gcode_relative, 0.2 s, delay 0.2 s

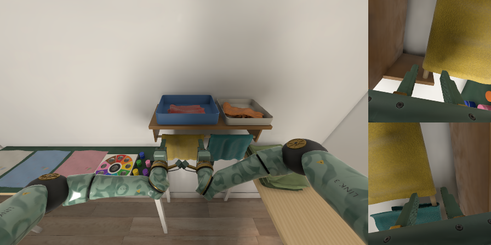R 568 -80 1045, 100 2 -4, 4 0 100, 42. L 572 101 1042, 100 1 -4, -4 1 -100, 42. Base. Head 0 34. Camera 126 0 1486, 83 0 -56, 0 -100 0

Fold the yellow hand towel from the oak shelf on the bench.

T1 G91 G1 X5.6 Y-1.0 Z0.5 A0.0 B0.0 C0.0 S39.1
T2 G91 G1 X6.0 Y-0.6 Z0.7
